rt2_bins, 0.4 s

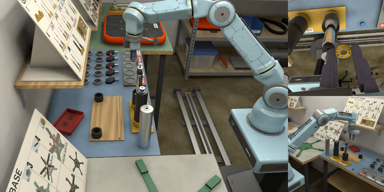R 650 -195 266, 1 0 -100, 13 -99 0, 22. Camera 740 858 848, -11 -80 -59, -99 10 6

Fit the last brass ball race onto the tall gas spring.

0 104 151 141 128 128 128 195
